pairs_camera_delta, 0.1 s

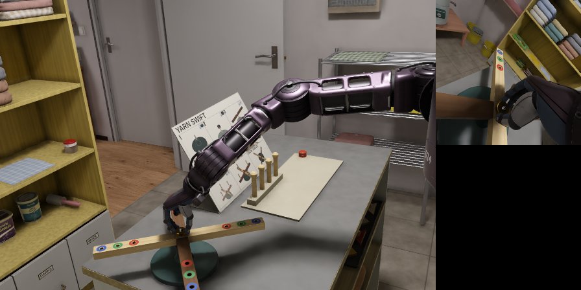R -95 206 1002, 8 91 40, -95 -5 32, 20, tips 14 19 104, 20 52 105, 5 50 105, -9 36 47, -18 35 43. Base. Camera 666, -7 -92 -38

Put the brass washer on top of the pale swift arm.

position x=+0 y=+3 z=+2 grip=-15 thumb thumb_x=+0 thumb_y=+11 thumb_z=-2 index index_x=-1 index_y=-5 index_z=-2 middle middle_x=+0 middle_y=-6 middle_z=-2 ring ring_x=+0 ring_y=+0 ring_z=+0 little little_x=+1 little_y=+0 little_z=+0 | base forward=+0 left=+0 turn_left=+0.0
